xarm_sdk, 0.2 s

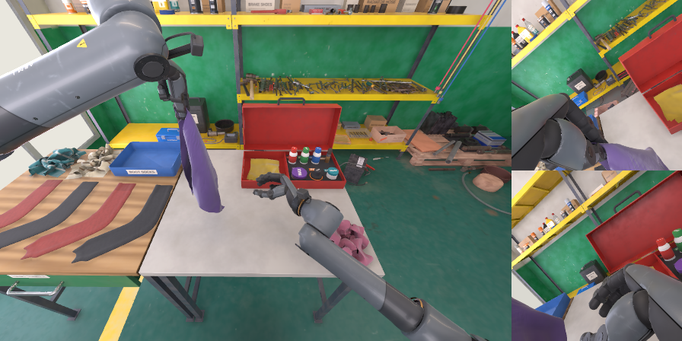R 556 -11 1010, 22 93 -29, 97 -23 1, 31, tips 17 23 123, 26 70 124, 6 70 124, -13 40 67. L 571 178 1255, 0 1 -100, -99 -15 0, 0, tips 17 -44 123, 24 -53 126, 6 -45 124, -14 -43 57. Base. Head 0 42. Camera 134 0 1461, 74 0 -67, 0 -100 0
right.set_servo_cartesian([555.8, -11.3, 1010.1, 178.2, -72.9, 78.7])
right.set_gripper_position(272)
right.move_thumb(17.1, 23.0, 123.3)
right.move_index(25.6, 70.0, 124.4)
right.move_middle(5.6, 70.5, 124.5)
right.move_ring(-13.1, 40.1, 66.8)
left.set_servo_cartesian([571.5, 178.0, 1255.0, -179.9, 0.4, -81.2])
left.set_gripper_position(0)
left.move_thumb(16.8, -43.9, 123.2)
left.move_index(24.0, -53.0, 125.7)
left.move_middle(5.6, -45.2, 123.8)
left.move_ring(-13.5, -42.5, 56.6)
base.move(0.0, 0.0, 0.0)
head.move(0.1, 42.1)

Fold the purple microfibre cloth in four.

right.set_servo_cartesian([555.9, -11.4, 1010.1, 178.2, -72.9, 78.7])
right.move_thumb(16.8, 22.9, 123.1)
right.move_index(25.7, 69.9, 124.4)
right.move_middle(5.6, 71.1, 124.2)
right.move_ring(-13.2, 39.8, 67.1)
left.set_servo_cartesian([572.6, 177.0, 1253.9, -179.9, 0.4, -73.6])
left.move_thumb(21.9, -77.5, 104.6)
left.move_index(22.0, -29.8, 114.6)
left.move_middle(5.6, -30.1, 113.0)
left.move_ring(-13.4, -42.1, 56.9)
base.move(-0.1, 0.0, 0.0)
head.move(0.0, 42.0)
